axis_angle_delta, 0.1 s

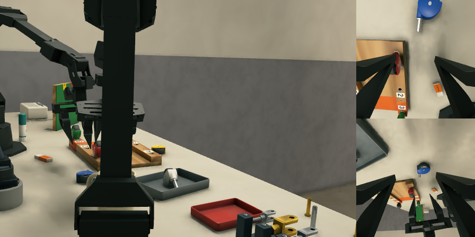R 234 -32 945, 7 46 -88, -98 20 2, 66. L 249 154 913, 6 -8 -100, -99 11 -7, 63. Camera -168 -961 1190, 54 83 -18, 84 -54 5

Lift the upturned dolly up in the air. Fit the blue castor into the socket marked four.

right position: -1.7 3.4 -2.5; rotation: -0.39 -0.43 0.81 1.5
left position: 1.0 2.3 0.6; rotation: 0.77 -0.52 0.37 3.2; gripper: 6.2
